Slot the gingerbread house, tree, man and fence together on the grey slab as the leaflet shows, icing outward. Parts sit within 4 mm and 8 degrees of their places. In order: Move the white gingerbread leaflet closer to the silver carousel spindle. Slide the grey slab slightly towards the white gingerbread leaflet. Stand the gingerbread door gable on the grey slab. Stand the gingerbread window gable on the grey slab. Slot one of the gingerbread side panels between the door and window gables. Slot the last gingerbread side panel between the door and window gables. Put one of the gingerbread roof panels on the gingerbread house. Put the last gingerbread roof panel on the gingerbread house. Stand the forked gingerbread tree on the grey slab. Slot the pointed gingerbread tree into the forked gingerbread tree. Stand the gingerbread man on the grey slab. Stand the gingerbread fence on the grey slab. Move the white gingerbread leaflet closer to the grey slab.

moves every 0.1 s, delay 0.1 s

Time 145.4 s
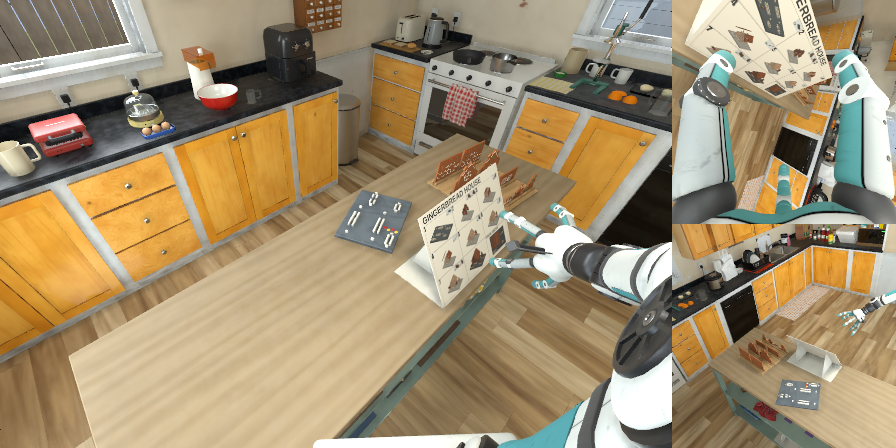C543 R611625373507560580588459523158t500410647i585472647m553573647r447573647l415472647e550530261

hold
R500498500
R500493500e500494500
R500487499e500487501
R501482499e501481501
R501478499e500479500
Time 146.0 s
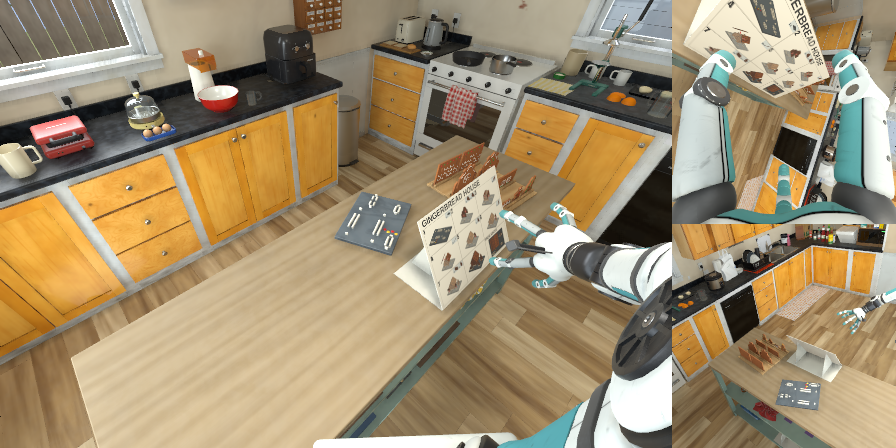C543 R611625373507560580588459522158t500410647i585472647m553573647r447573647l415472647e550531261

R500473500e498479498
R500474500e498479497
R500477500e499480499
R501481500e501480501
R501481499e501480501
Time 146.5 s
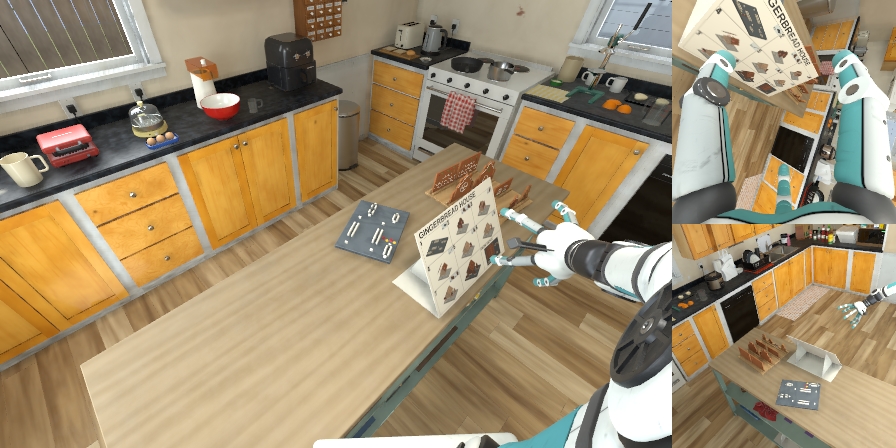C543 R611623373507560580588459522158t500410647i585472647m553573647r447573647l415472647e549531260

R501479499e500480500
R500478500e500480500
R500479500e500480500
R500480500e500480500
R500481499e500480500
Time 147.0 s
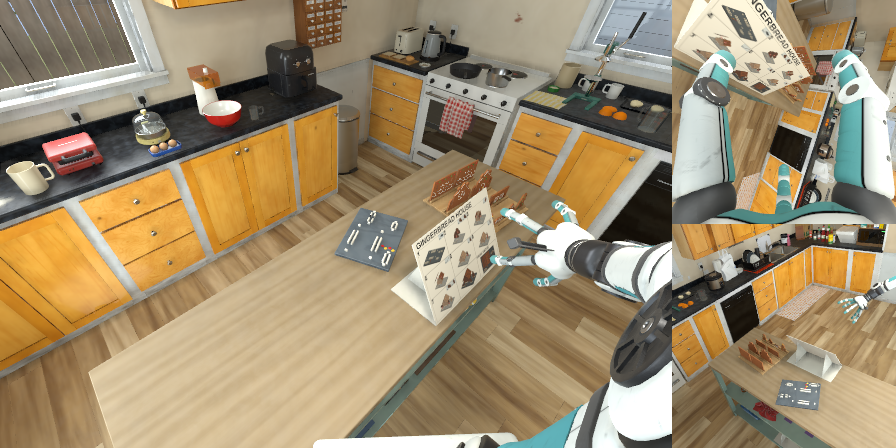C543 R611623373507560580588459522158t500410647i585472647m553573647r447573647l415472647e549531260

R500480499e500480500
R501479500e500480500
R501480500e501480501
R500482499e501480501
R500485499e503480503
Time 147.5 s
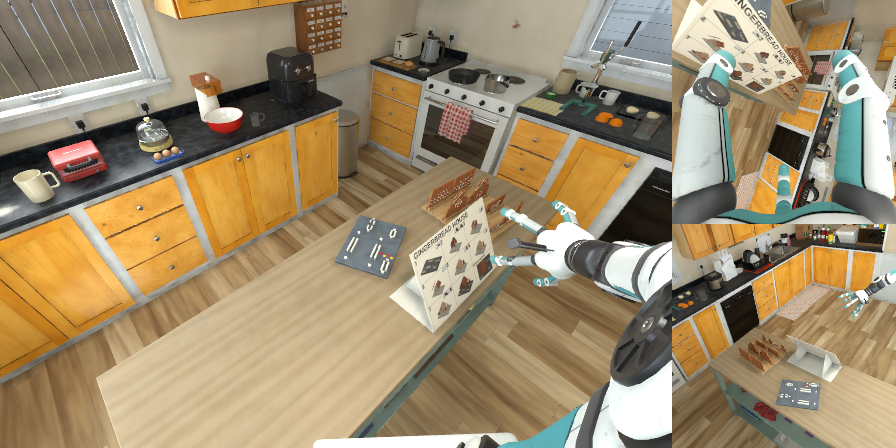C543 R611624373507560580588459523158t500410647i585472647m553573647r447573647l415472647e549531260

R501490500e503485503
hold
hold
hold
hold
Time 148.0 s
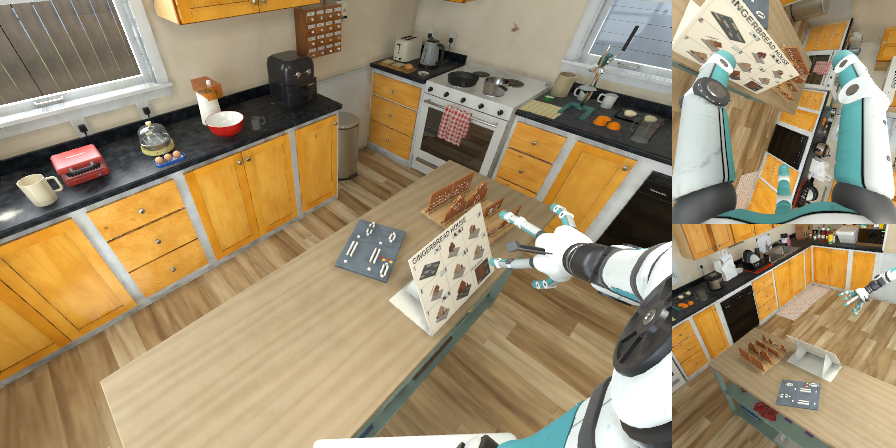C543 R611625373507560580588459523158t500410647i585472647m553573647r447573647l415472647e550530261

R500499499
hold
B501495504
B503487511
B505479518
B508471524
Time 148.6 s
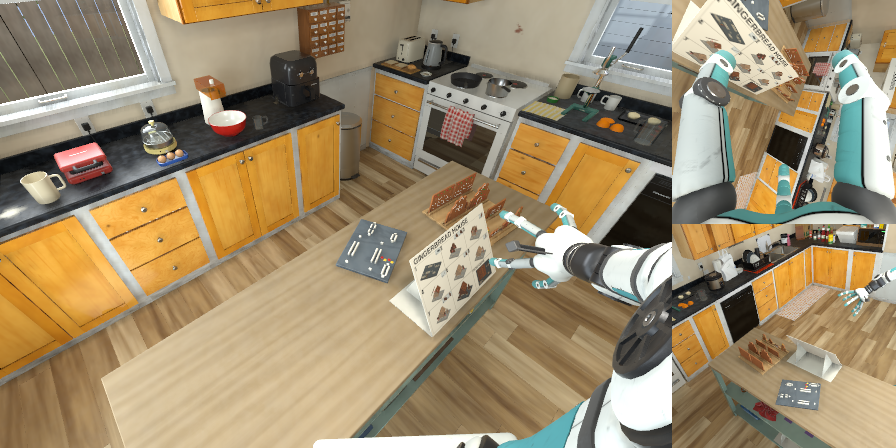C543 R612625373507560580588459522158t500410647i585472647m553573647r447573647l415472647e552530262

B510463530
B511456537
B513450542
B515445546
B517441550
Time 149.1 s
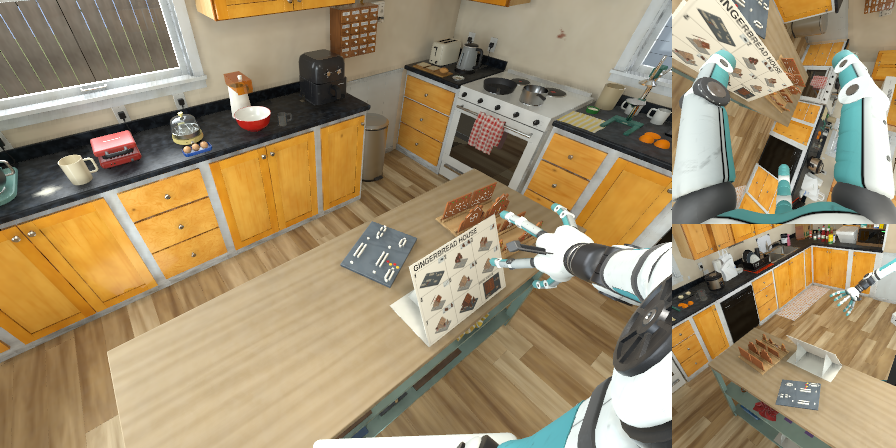C543 R612625373507560580588459522158t500410647i585472647m553573647r447573647l415472647e551530262

B518438553
B518435555
B519434556
B519434556
B519434556
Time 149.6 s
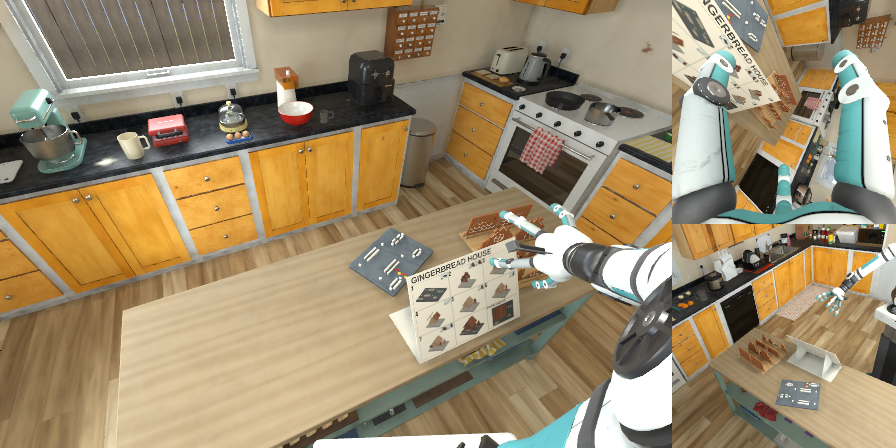C543 R611625373507560580589459522158t500410647i585472647m553573647r447573647l415472647e550530262

B518436554
B517439551
B516443548
B514448544
B512454539
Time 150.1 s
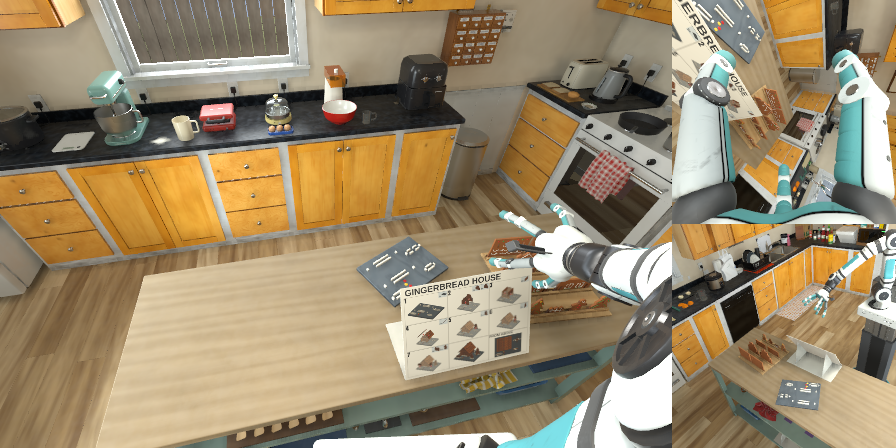C543 R611625373507560580589459522158t500410647i585472647m553573647r447573647l415472647e549530261

B510460534
B509467528
B507475521
B504484514
B501492507
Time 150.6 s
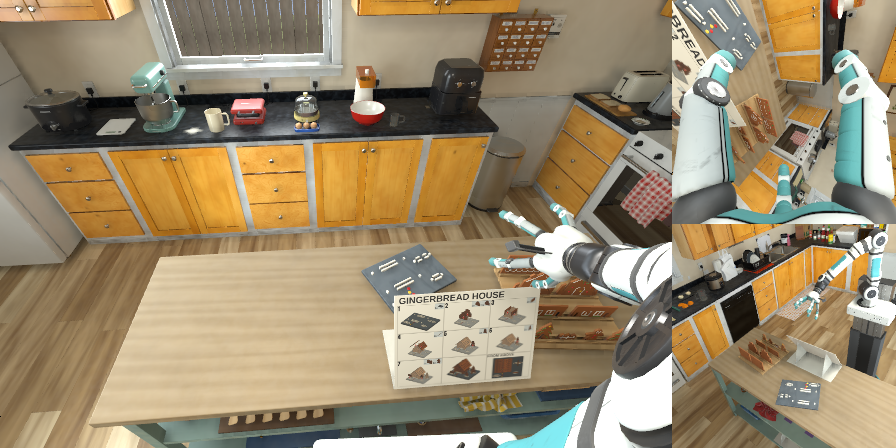C543 R611626373507560580589459523158t500410647i585472647m553573647r447573647l415472647e549530261

hold
hold
hold
hold
hold
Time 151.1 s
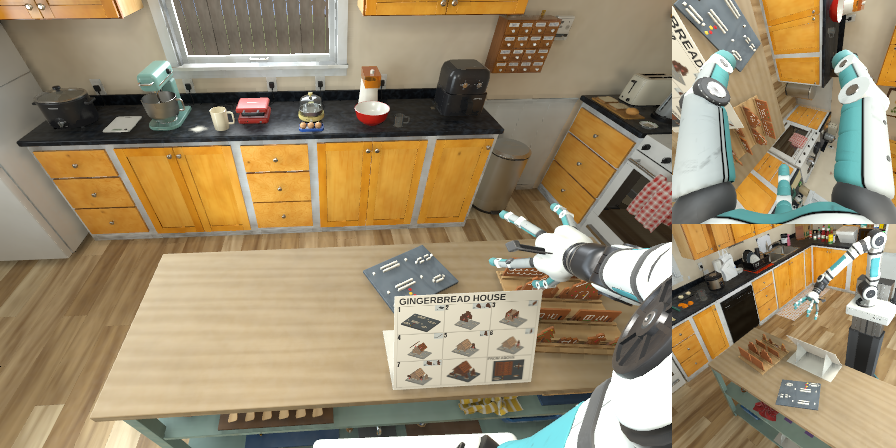C543 R611625373507560580588459523158t500410647i585472647m553573647r447573647l415472647e550530261

hold
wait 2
Ri502499499l498499499
Ri510497495l490497495
Ri519494490l481494490
Ri518494489l482494489
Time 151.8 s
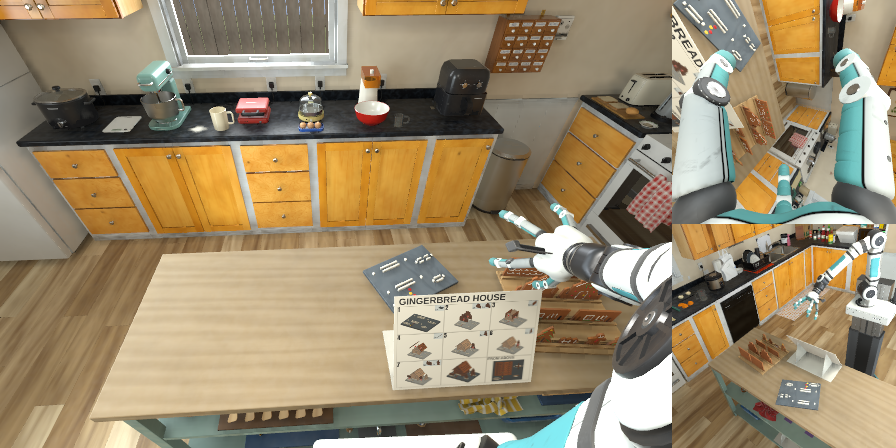C543 R611625373507560580588459523158t500410647i588471645m553573647r447573647l412471645e550530261

Ri517495487l483495487
hold
Ri509497492l491497492
hold
Ri504498496l496498496
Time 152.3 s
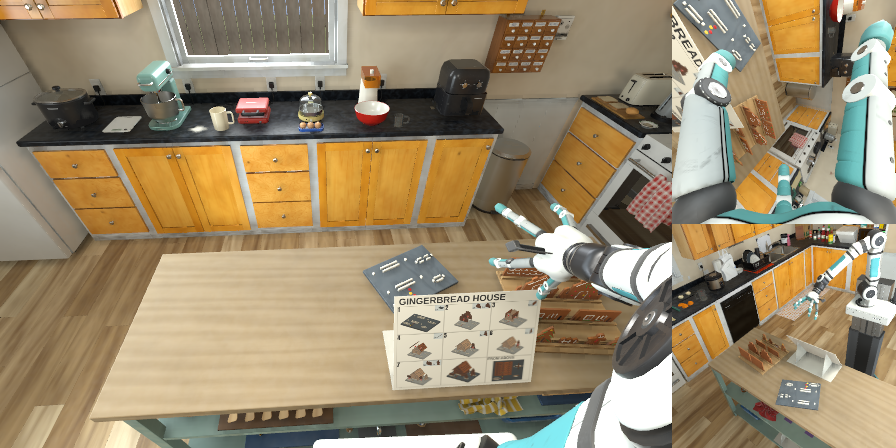C543 R611625373507560580588459523158t500410647i608465633m553573647r447573647l392465633e550530261

R500495499t500504500m498497500r502497500
R500487499t500507500m496494500r504494500
R498489502499498499500t500510500m494492500r506492500
R493498507496496499500t500510500m494492500r506492500
R490510511492492498500t500508500m494492500r506492500
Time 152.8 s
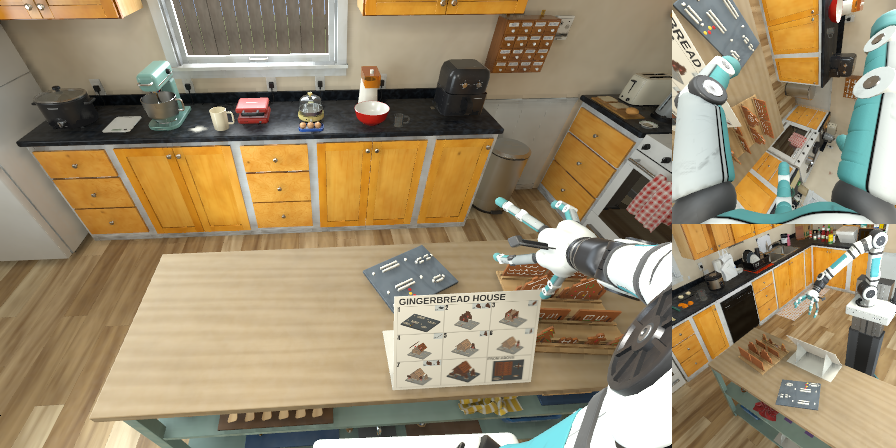C543 R611622373507560580588459524149t500418647i612463629m548566647r452566647l388463630e549530260

R491521512487486496500t500506500m494492500r506492500
R492526511484482495500t500505500m494491500r506491500
R493527509482481494500t500506500m494491500r506491500
R493526508482480494500t500507500m494491500r506491500
R493525508482480494500t500508500m493491500r507491500
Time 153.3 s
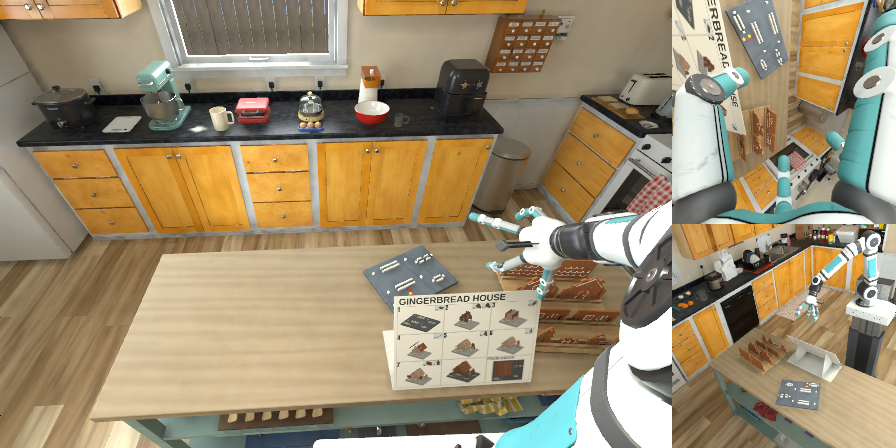C543 R605633378494578562574462555120t500429647i612463629m539553647r461553647l388463629e557531270

R493526508481481494500t500508500m493491500r507491500
R492527508481480494500t500508500m493491500r507491500
R492527508481480494500t500508500m493491500r507491500
R493527508482480494500t500508500m493491500r507491500
R493527507482480494500t500508500m496494500r504494500
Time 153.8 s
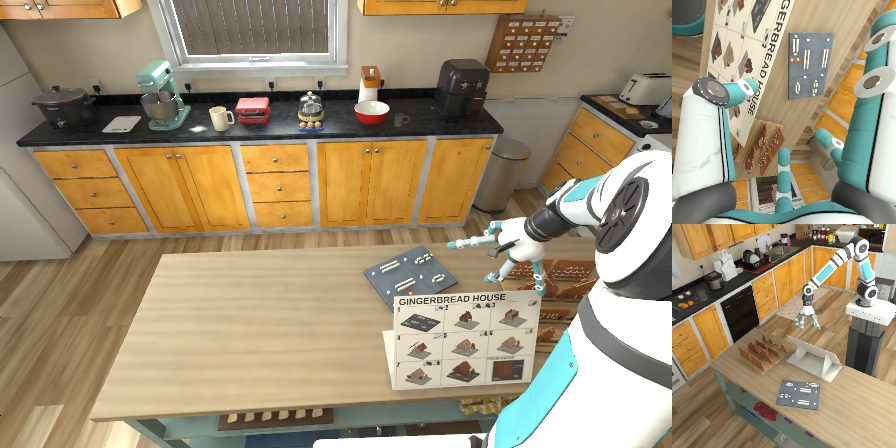C543 R601649382487595527542481589089t500442647i612463629m529540647r471540647l388463629e566536289

R493527507482481494500t500509500m497495500r503495500
R492528507482481494500t500510500m497496500r503496500
R492529506482481494500t500511500
R493531505486484495500t500505499m496495499r504495499
R495532504491489496500t500513496i496502504m493490496r507490496l504502504
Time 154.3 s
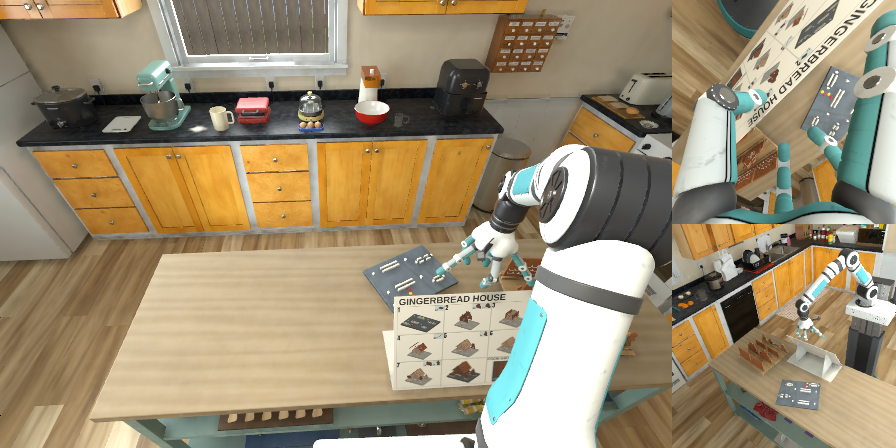C543 R597665385496599489506512599066t500457647i612463629m523532647r477532647l388463629e569548311

R497527501495495498500t500502500i501500500m500500499r500500499l499500500
R498520499t500500501m503504501r497504501
R500512499500500500500
hold
R500500499
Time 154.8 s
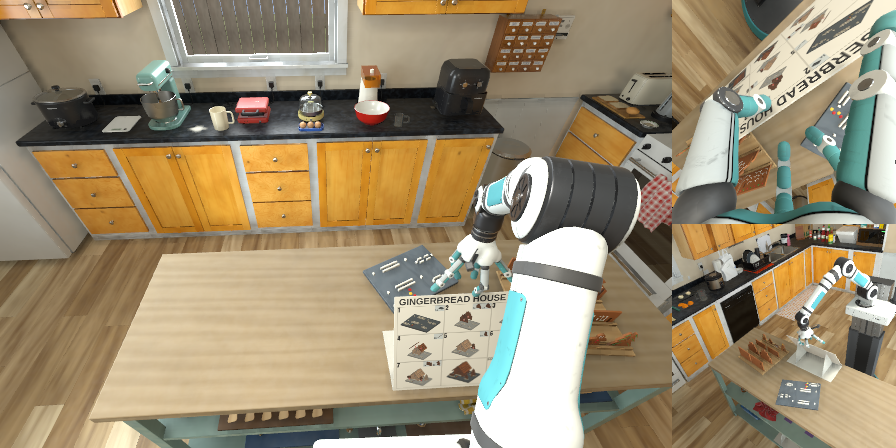C543 R596678386501598479496521598060t500462647i612464630m522531646r478531646l388464630e570556321

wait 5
R501499498
hold
R500499498
hold
hold
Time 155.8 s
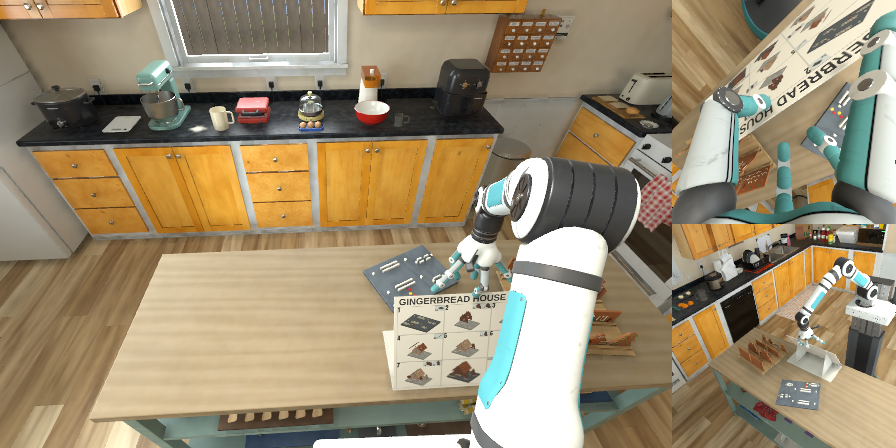C543 R596678386501598479496521598062t500462647i612464630m523531647r477531647l388464630e570556321

R500506495500499500500
R500514491
R499519489500499500500
R499519489
R499517489501499500500
